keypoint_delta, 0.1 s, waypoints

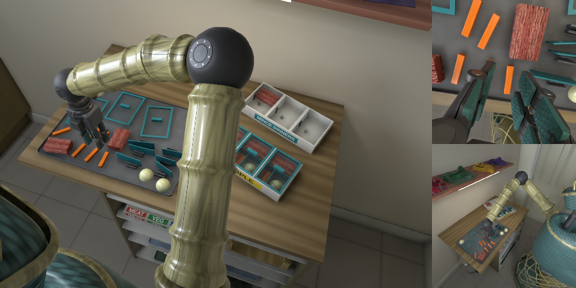R -336 859 616, 4 100 -2, 92 -4 -40, 33. Base. Camera 954, 4 82 58, 100 -5 0

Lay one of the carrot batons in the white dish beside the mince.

R471518482493498509487502499 B500500500
